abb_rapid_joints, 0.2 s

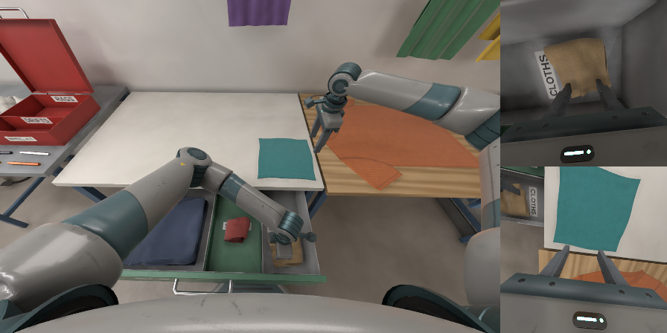R joints 88 45 -89 101 84 -87 -34, 637 -263 313, 9 0 -100, 100 0 9, 70. L joints 64 -5 -117 106 57 -76 30, 305 -114 32, 0 0 -100, -100 1 0, 62. Torso joints 694. Base. Head 0 51. Camera 131 -2 794, 62 0 -78, 0 -100 0
T_ROB_R: MoveAbsJ [87.6,45.4,-89.1,101.2,83.9,-86.6,-33.9], vmax, fine, tool0;
T_ROB_R: g_MoveTo 70.3;
T_ROB_L: MoveAbsJ [64.0,-4.6,-117.2,106.1,57.1,-76.2,30.3], vmax, fine, tool0;
T_ROB_L: g_MoveTo 61.8;
Set_torso [694.2];
Set_base [0.0,0.0,0.0];
Set_head [0.1,51.5];

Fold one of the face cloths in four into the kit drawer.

T_ROB_L: MoveAbsJ [64.1,-4.6,-116.9,106.1,57.5,-76.3,30.2], vmax, fine, tool0;
T_ROB_L: g_MoveTo 61.9;
Set_base [-0.1,0.0,0.0];
